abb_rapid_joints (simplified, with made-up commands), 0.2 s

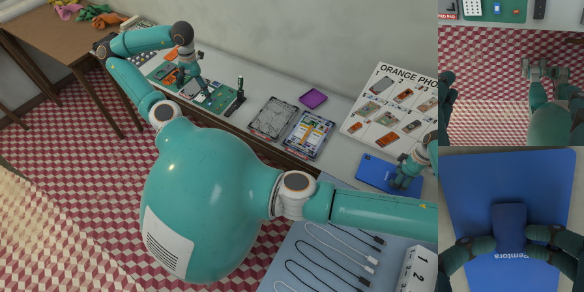R joints 107 104 -91 96 103 -76 -170, 469 -499 4, -1 -1 -100, -100 -6 1, 30, tips 0 -25 129, 12 22 130, -12 23 131. L joints 129 108 -57 139 -46 104 -22, 277 279 199, 0 0 -100, 0 -100 0, 126, tips 0 75 145, 12 -74 147, -12 -74 147. Torso joints 365. Base. Camera -202 -246 827, 42 38 -82, 59 -80 -6
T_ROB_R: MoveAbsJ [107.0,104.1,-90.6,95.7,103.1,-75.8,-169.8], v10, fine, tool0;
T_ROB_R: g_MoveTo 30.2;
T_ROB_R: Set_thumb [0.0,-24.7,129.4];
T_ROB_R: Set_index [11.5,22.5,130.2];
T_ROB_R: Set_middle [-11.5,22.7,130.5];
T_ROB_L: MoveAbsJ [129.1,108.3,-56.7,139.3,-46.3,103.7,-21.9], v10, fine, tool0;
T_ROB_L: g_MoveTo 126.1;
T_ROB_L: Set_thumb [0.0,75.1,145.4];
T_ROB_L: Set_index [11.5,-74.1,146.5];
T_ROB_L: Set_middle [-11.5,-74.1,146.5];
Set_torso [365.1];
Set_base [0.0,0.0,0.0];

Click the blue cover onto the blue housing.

T_ROB_R: MoveAbsJ [107.1,104.2,-90.4,95.7,103.1,-76.1,-169.8], v10, fine, tool0;
T_ROB_R: g_MoveTo 15.0;
T_ROB_R: Set_thumb [0.0,-22.5,128.3];
T_ROB_R: Set_index [11.5,20.3,129.3];
T_ROB_R: Set_middle [-11.5,20.4,129.5];
Set_base [0.1,0.1,0.0];
